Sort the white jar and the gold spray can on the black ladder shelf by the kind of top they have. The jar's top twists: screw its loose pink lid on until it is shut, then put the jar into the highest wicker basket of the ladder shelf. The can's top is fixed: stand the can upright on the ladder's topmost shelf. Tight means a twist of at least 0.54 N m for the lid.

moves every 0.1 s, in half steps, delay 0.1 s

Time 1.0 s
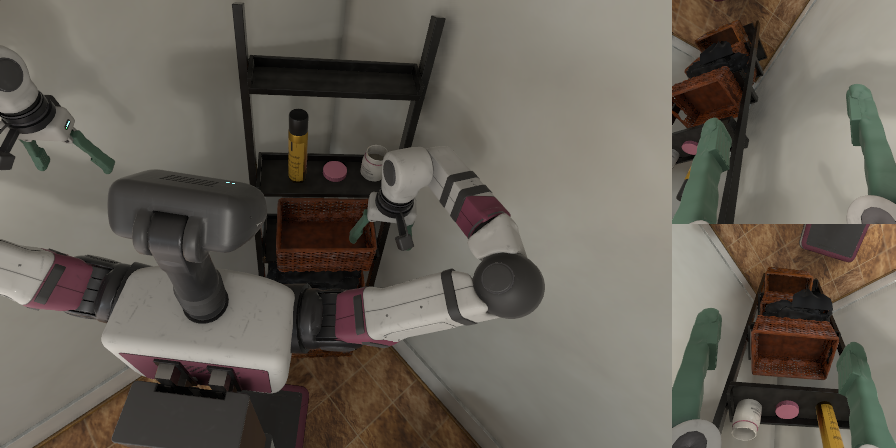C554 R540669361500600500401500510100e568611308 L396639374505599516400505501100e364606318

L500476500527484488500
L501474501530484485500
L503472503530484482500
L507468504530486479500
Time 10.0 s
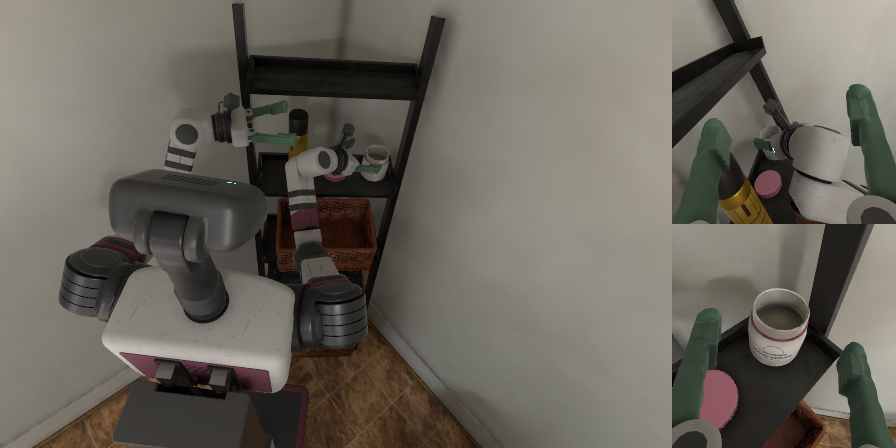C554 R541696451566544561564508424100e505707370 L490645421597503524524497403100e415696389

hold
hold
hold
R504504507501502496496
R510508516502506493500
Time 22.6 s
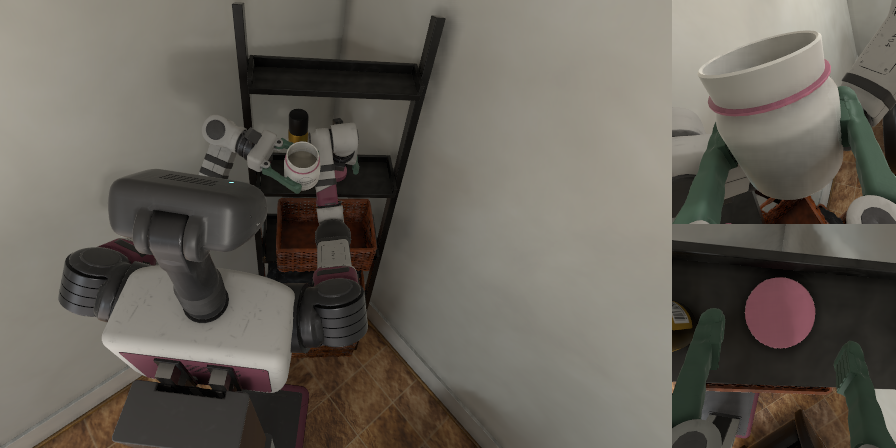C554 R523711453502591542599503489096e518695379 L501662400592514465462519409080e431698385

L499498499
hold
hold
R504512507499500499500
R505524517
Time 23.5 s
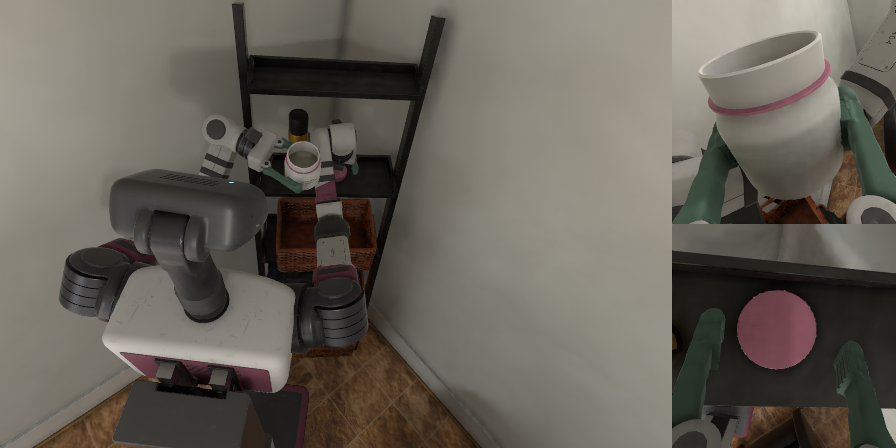C554 R523717458504592540599501488096e517693381 L501661400592514465462519409080e431698385

R494520506499500499500
R500524500
R501516499
hold
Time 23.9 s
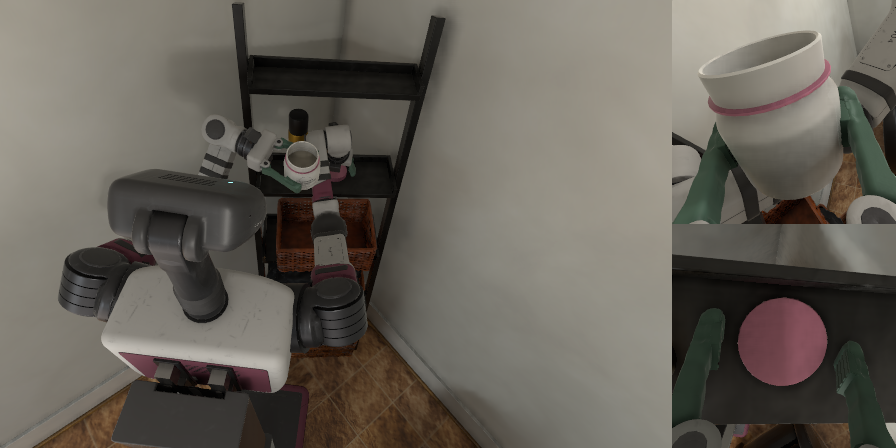C554 R522722459505592538599500488096e515692381 L501661400592514465462519409080e431698385

hold
R499498499500500500464
hold
hold
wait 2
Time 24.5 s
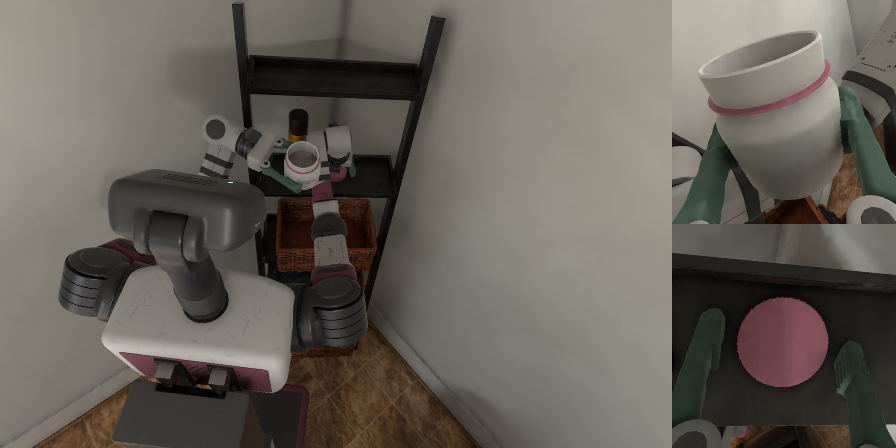C554 R522722459505592538599500488094e515692381 L501661400592514465462519409080e431698385

hold
R499500499
hold
hold
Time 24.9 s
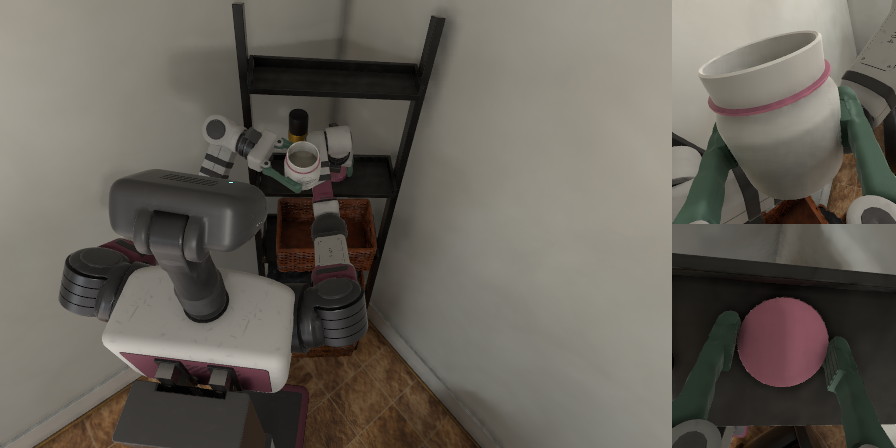C554 R522722459505592538599500488073e515692381 L501661400592514465462519409080e431698385

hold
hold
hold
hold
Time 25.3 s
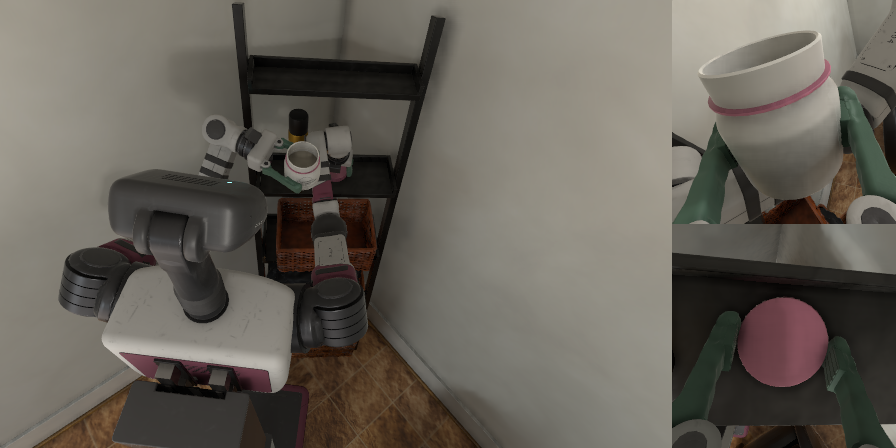C554 R522722459505592538599500488072e515692381 L501661400592514465462519409080e431698385

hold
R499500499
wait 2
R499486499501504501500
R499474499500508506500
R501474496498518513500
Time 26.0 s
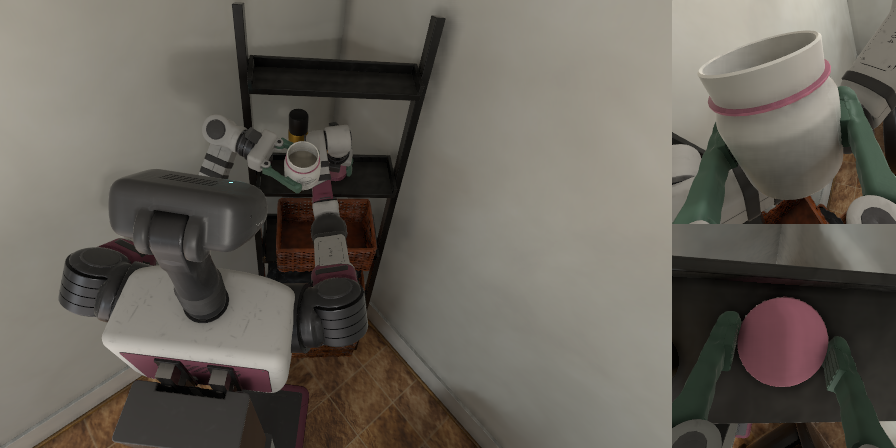C554 R522721459505592539599501487072e515692381 L501661400592514465462519409080e431698385

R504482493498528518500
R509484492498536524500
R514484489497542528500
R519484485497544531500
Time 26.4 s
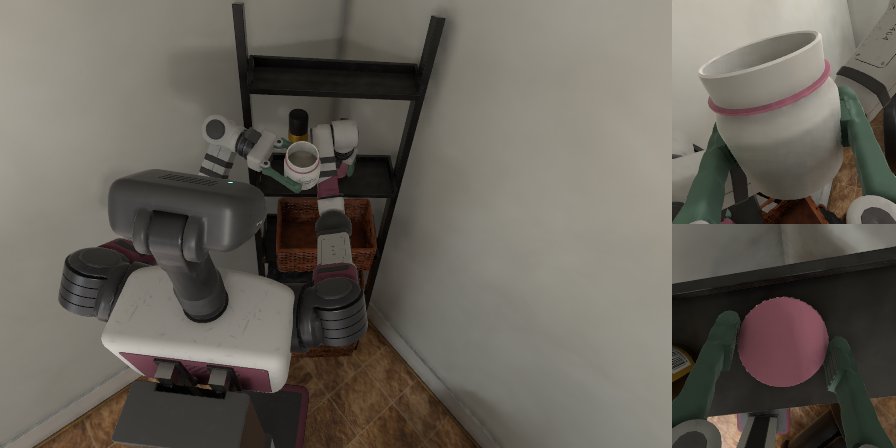C554 R523717458500593537594513467074e517690382 L501661400592514465462519409080e431698385

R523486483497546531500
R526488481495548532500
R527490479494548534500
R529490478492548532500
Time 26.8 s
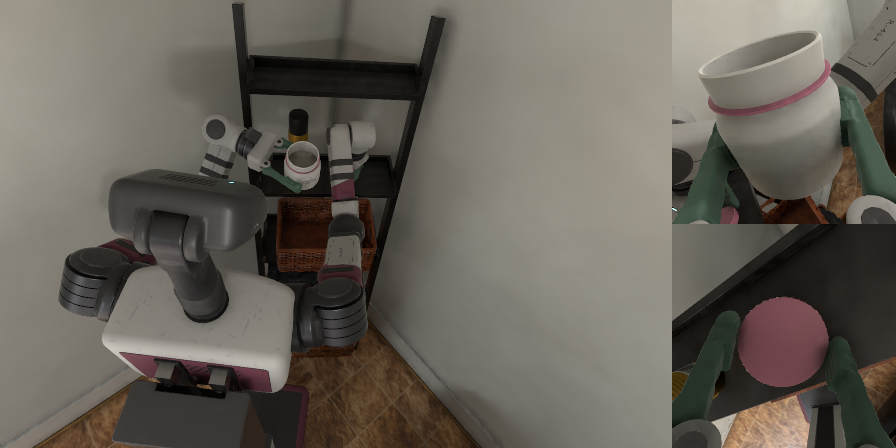C554 R527714455491593537571532437074e525691381 L501661400592514465462519409080e431698385

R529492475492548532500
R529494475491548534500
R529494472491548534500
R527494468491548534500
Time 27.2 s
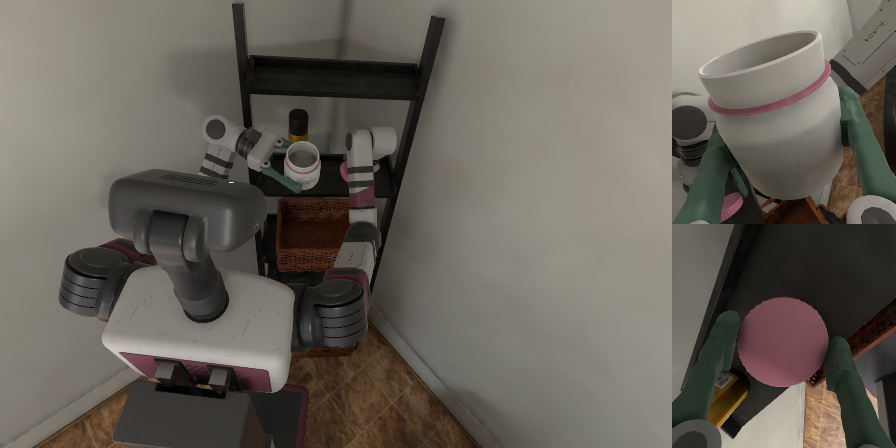C554 R534712450481591537533541415073e535694377 L501661400592514465462519409080e431698385

R527494465490546532500
R525490462488546534500
R520486458485548534500
R518482452484546532500 L499498499
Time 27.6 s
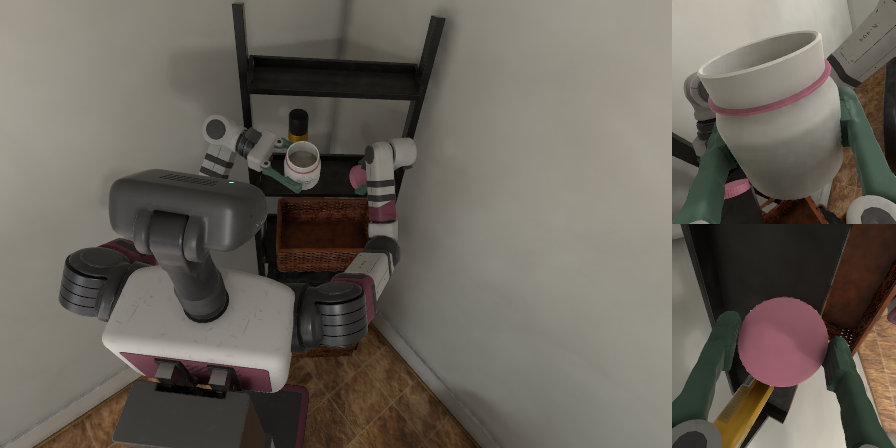C554 R540711443472588539490538408072e547697370 L501661400592514465462519409080e431698385

R514478448480546531500
R507474446478546529500
R501470446477546528500
R495466443474546528500
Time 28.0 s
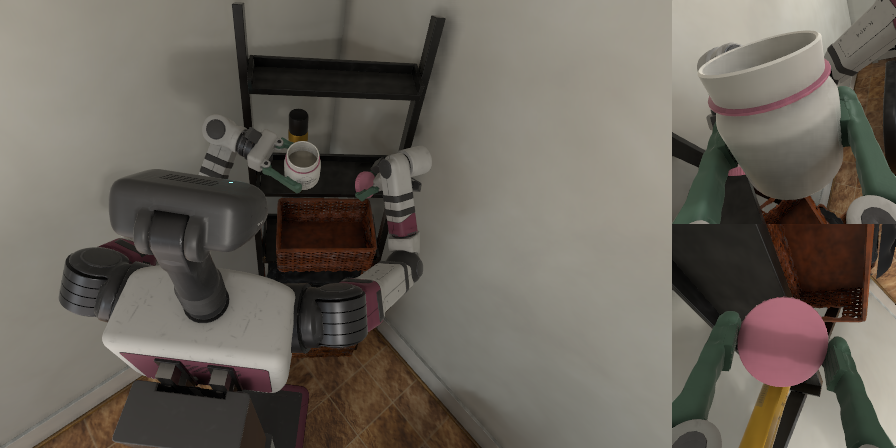C554 R543706432466586538451518415072e559697361 L501661400592514465462519409080e431698385

R491462442470546526500
R487458443468544525500
R481456446469544522500
R477456447467544521500
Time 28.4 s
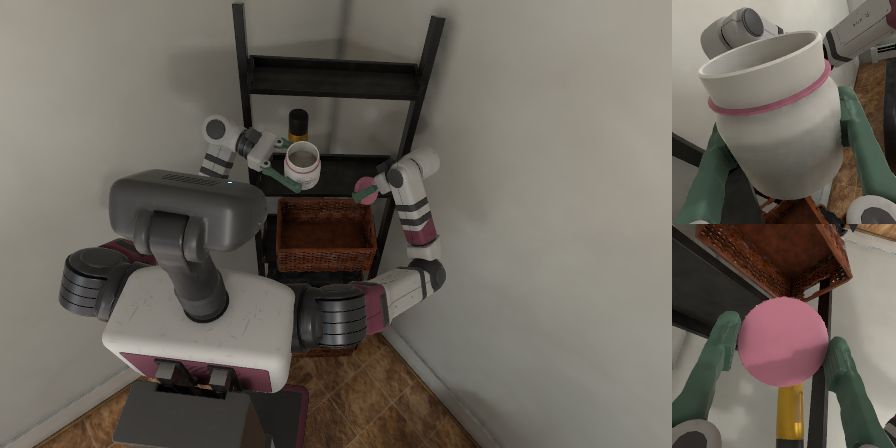C554 R541698419462586533423490437072e570691354 L501661400592514465462519409080e431698385

R473454449467544521500
R470450449466544519500
R468450450464544521500
R468448453464544521500
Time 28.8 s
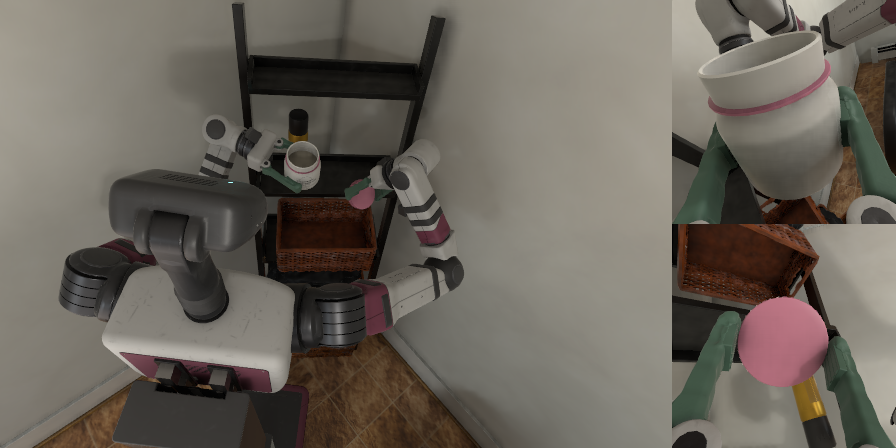C554 R535687406459588524410464477072e576681350 L501661400592514465462519409080e431698385

R468448456464544518500 L499502499501500501500
R470448460464544518500 L500524500501502507500
R472450463466544519500 L501550501501506513500
R476452467467544518500 L506572503503508520500
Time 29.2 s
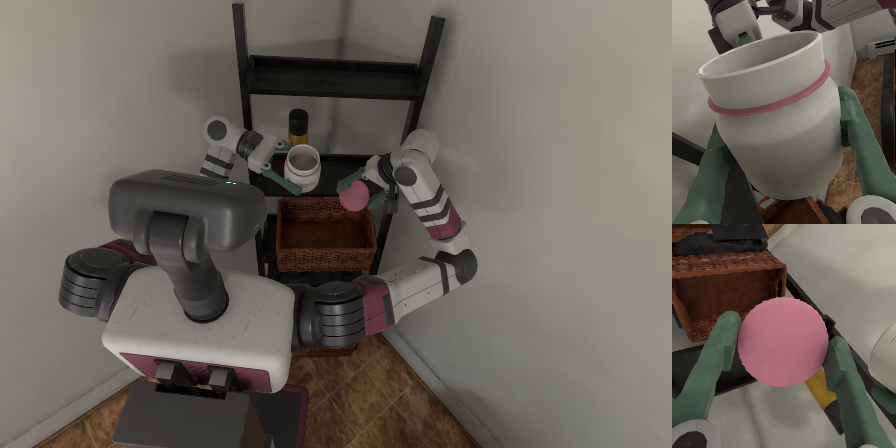C554 R529678397455588516413453514072e579671350 L501664400592517464461518410080e431698385

R483454471469542516500 L516584502502508525500
R492460477470536515500 L535584493501512530500
R496468484476530512500 L555574488501514533500
R499486493484524510500 L562544484502514531500
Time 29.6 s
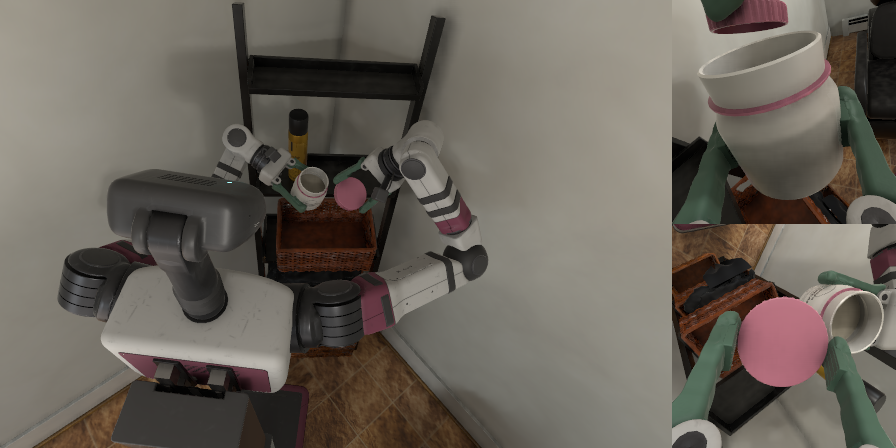C554 R525668391449585511429451551072e581662348 L505681400585533458452512413080e435699383

R497502500490514507500 L560514481501512524500
R496504499494506503500 L550498480501508518500
L537492481501506513500
L519492488500502506500
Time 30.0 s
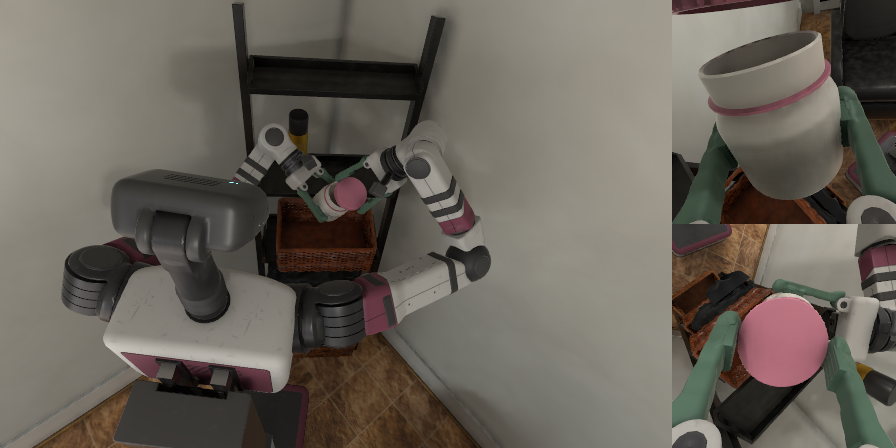C554 R525667390446584509439453564072e582662347 L520688396571549450442501419080e445690383

hold
R497500500
hold
hold
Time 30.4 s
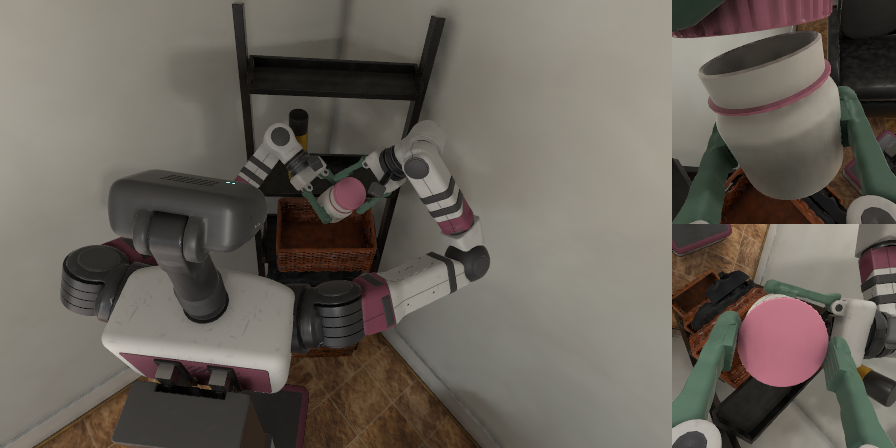C554 R524667390446584509439453564072e582662347 L521687395570550450442500419080e447688383

hold
R494508497
R489516497
R489514500
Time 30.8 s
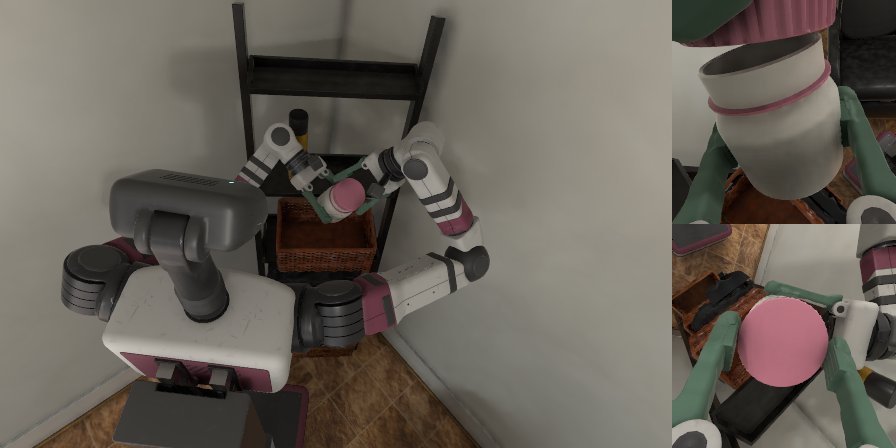C554 R524668390446584509439453564072e582662347 L521687395570550449442500419080e447688383

R491510503
R497506506
R504504507
R506502509
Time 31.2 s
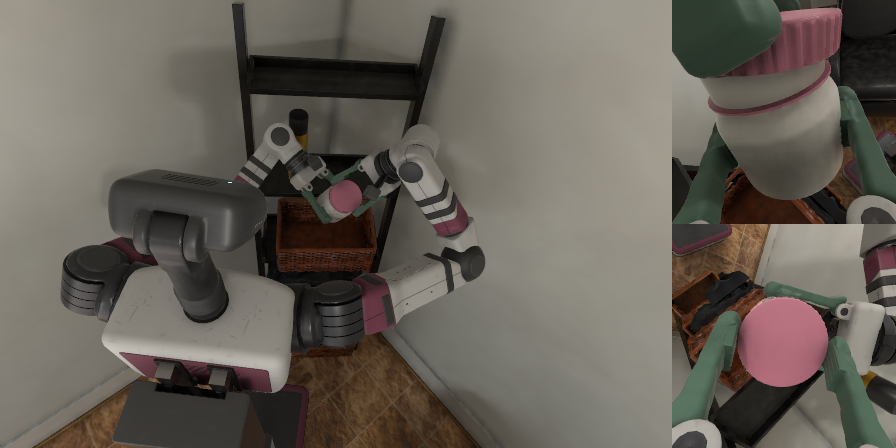C554 R523670391446584509438454564072e581665348 L521687395570550450442500419080e447688383

R504500507
R503500503496498504500
R500500503491494508500
R500502503489494508500
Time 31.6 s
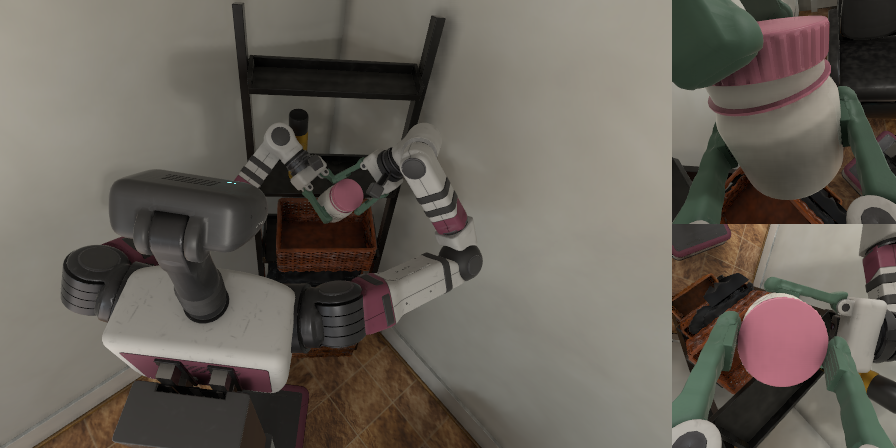C554 R524671392445583507439453564072e580666350 L521687395570550450442500419080e447687383

R499502501490494507500
R497504500493496504500
R494504497494496503500
R494504497
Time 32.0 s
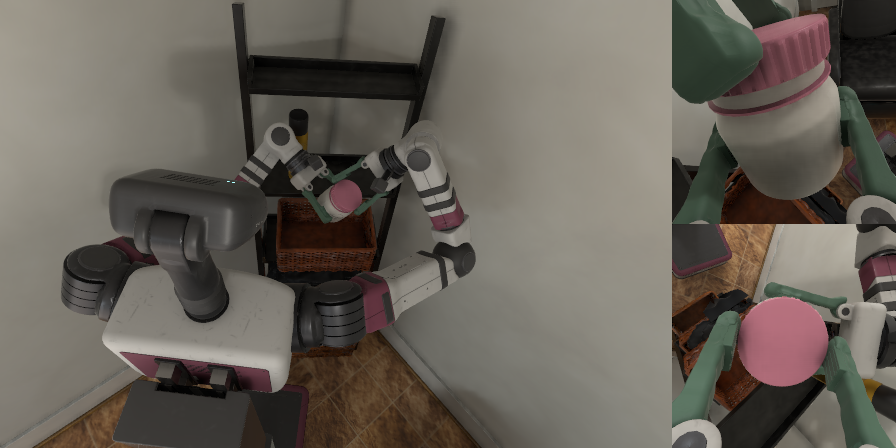C554 R523672393440580498438455565073e578669352 L521687395570550449442500419080e447688383

R493504496
hold
R494502497
hold
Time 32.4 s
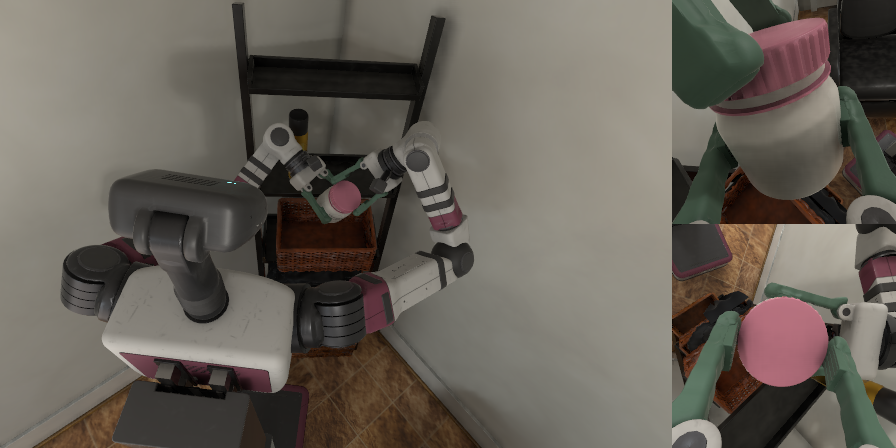C554 R523672392440580497438455565072e578670353 L521687395570550450442500419080e447688383

hold
R496502499499500501521
hold
hold
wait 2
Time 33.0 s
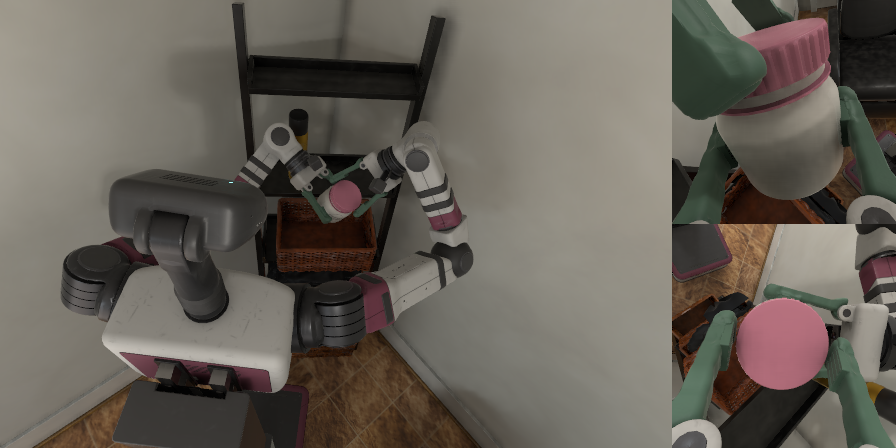C554 R522673392439580497438456565082e578670353 L521687395570550449442500419080e447688383

hold
R499500499506502494500
R497502500514510486500
R499502501520514481500
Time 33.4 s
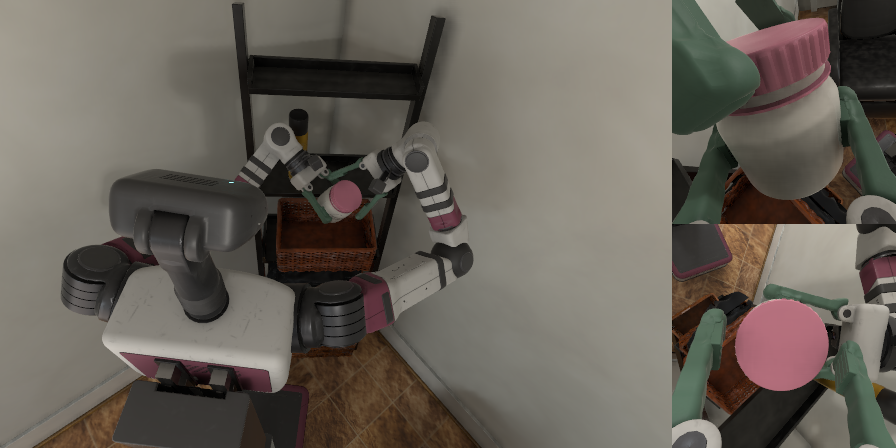C554 R522673392441580498438456564094e578670353 L521687395570550449442500419080e447688383

R500502500523516478500
R500502500533496474500
R501502501547460465500
R500502503551434464500
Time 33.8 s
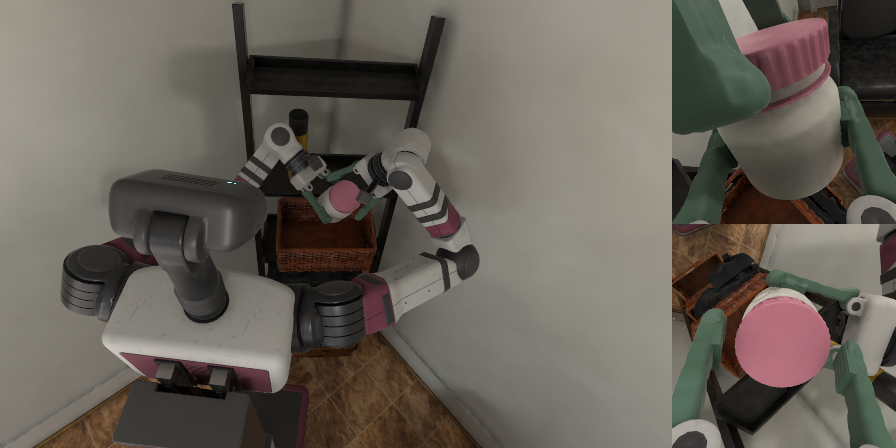C554 R523674393456588518434454559094e579667351 L521687395570550449442500419080e447688383

R499500501544420471500
R500500500537416475500
R500500500536414474500
R500500497536414474500
